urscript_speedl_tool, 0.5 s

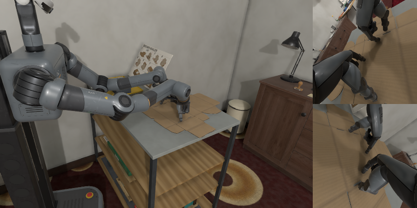R 172 605 1019, 9 99 -11, 25 9 96, 16, tips 17 23 123, 25 69 125, 6 44 75, -13 40 66. L 117 606 1167, -6 99 13, -96 -9 25, 71, tips 17 12 122, 29 -106 124, 6 -44 75, -13 -40 67. Base. Camera 1447, 2 46 89, 100 -5 0

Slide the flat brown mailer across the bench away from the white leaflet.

speedl(in_tool([0.000, 0.000, 0.000, 0.00, 0.00, 0.00]), a=5) # right
rq_move(195) # right
set_thumb([0.000, 0.000, 0.000]) # right
set_index([0.000, 0.002, -0.001]) # right
set_middle([0.000, 0.000, 0.000]) # right
set_ring([0.000, 0.000, 0.000]) # right
speedl(in_tool([0.000, 0.000, 0.000, 0.00, 0.00, 0.00]), a=5) # left
rq_move(113) # left
set_thumb([0.000, 0.000, 0.000]) # left
set_index([-0.002, 0.023, 0.004]) # left
set_middle([0.000, 0.000, 0.000]) # left
set_ring([0.000, 0.000, 0.000]) # left
set_base([0.000, 0.000, 0.000])
